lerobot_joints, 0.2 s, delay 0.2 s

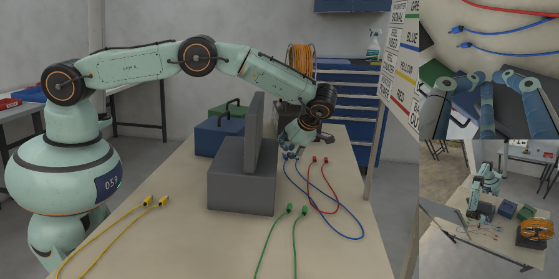R joints -10 66 44 34 81 118, 590 248 86, -31 53 -79, -54 -78 -31, 8, tips 0 -15 146, 13 7 147, -7 0 144. Torso joints 297. Base. Camera 617 -806 493, -25 91 -34, 96 27 0
{"j1.pos": -9.6, "j2.pos": 66.2, "j3.pos": 43.6, "j4.pos": 34.4, "j5.pos": 81.3, "j6.pos": 118.1, "grip.pos": 6, "thumb_x.pos": 0.0, "thumb_y.pos": -14.8, "thumb_z.pos": 146.5, "index_x.pos": 12.6, "index_y.pos": 6.8, "index_z.pos": 146.8, "middle_x.pos": -7.4, "middle_y.pos": 0.0, "middle_z.pos": 143.7, "t1.pos": 297.4, "forward.pos": 0.0, "left.pos": 0.0, "turn_left.pos": 0.0}

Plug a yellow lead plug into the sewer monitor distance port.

{"j1.pos": -10.4, "j2.pos": 62.8, "j3.pos": 51.1, "j4.pos": 33.8, "j5.pos": 78.7, "j6.pos": 114.2, "grip.pos": 12, "thumb_x.pos": 0.0, "thumb_y.pos": -15.0, "thumb_z.pos": 146.5, "index_x.pos": 12.9, "index_y.pos": 6.9, "index_z.pos": 147.0, "middle_x.pos": -18.1, "middle_y.pos": 12.3, "middle_z.pos": 149.1, "t1.pos": 296.8, "forward.pos": 0.0, "left.pos": 0.0, "turn_left.pos": 0.0}
